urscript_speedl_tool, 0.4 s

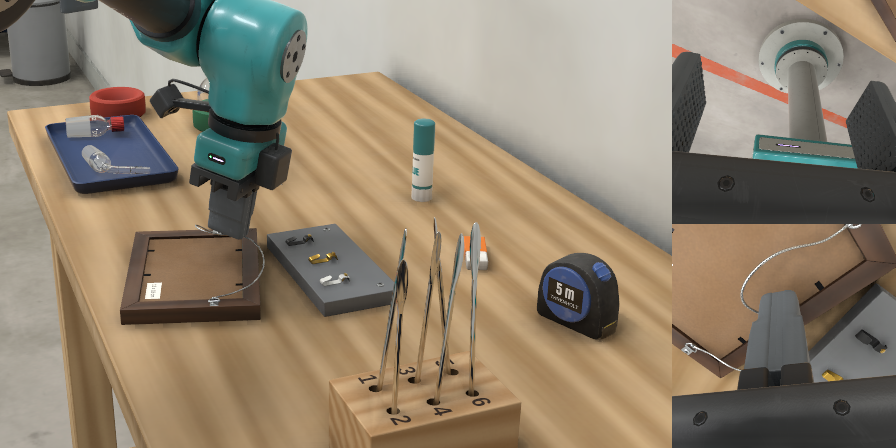R -105 441 1019, -18 98 8, 41 0 91, 0. L -291 236 1140, 0 100 0, 66 0 -75, 94. Camera 1349, 0 40 92, 100 -1 0

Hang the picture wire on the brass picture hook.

speedl(in_tool([-0.105, 0.072, -0.006, -0.02, 0.10, 0.11]), a=5) # right
rq_move(255) # right
speedl(in_tool([0.000, 0.000, 0.000, 0.00, 0.00, 0.00]), a=5) # left
rq_move(0) # left
